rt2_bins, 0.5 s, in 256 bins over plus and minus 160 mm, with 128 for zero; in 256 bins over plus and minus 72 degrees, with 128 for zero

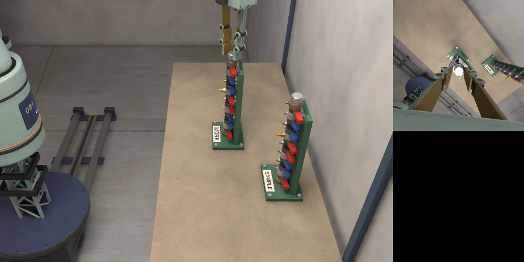R 879 0 377, 1 0 -100, 63 -78 1, 39. Base. Camera 777 -1170 977, -1 78 -63, 100 1 -1

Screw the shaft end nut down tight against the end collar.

0 128 128 128 128 129 205 199 128 128 128
